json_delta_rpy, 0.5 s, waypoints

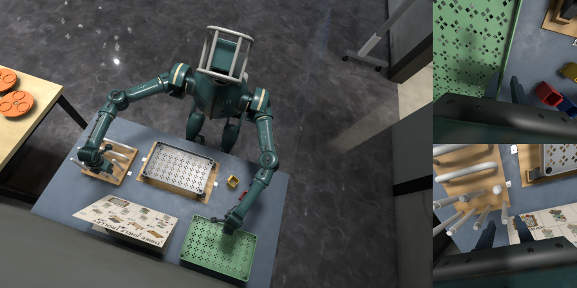R 577 -409 841, 0 1 -100, 0 100 1, 42. L 624 256 753, 0 -1 -100, -100 1 0, 26. Base. Camera 763 111 1949, -42 -3 -91, -30 95 10

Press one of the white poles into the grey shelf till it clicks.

{"right": {"position": {"x": 0.5, "y": -0.8, "z": -60.1}, "rotation": {"roll": 0.0, "pitch": -0.1, "yaw": 0.0}}, "left": {"position": {"x": 0.1, "y": -0.4, "z": 0.0}}}
